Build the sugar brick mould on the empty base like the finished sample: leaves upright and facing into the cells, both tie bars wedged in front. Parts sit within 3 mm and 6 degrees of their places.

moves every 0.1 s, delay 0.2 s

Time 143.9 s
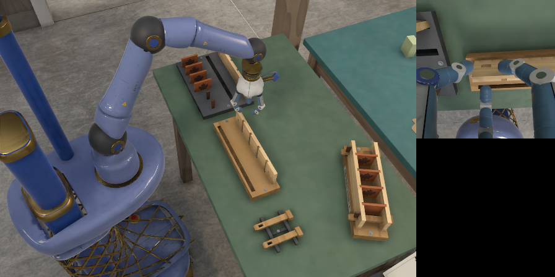C553 R531757480499600499487499401038t500473646i523514647m476514647e460662457

R495501535501463500500
R495501535501463500500
R495501536501463500500
R495501536501463500500
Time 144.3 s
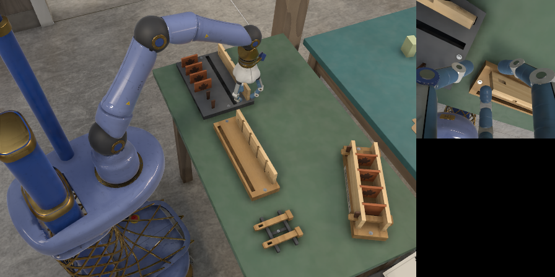C553 R529758495500600499540499408038t500473646i523514647m476514647e462665461

R495501536501464500500
R496501536501464500500
R496501535501463500500
R495502535501463500500
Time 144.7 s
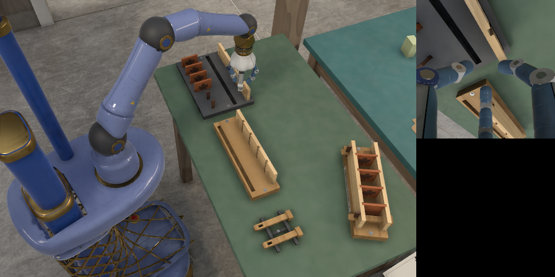C553 R527758510500600499582499443038t500473646i523514647m476514647e465669466

R495501536500463500500
R495501536500464500500
R496502536501466500500
R496503534501471500500
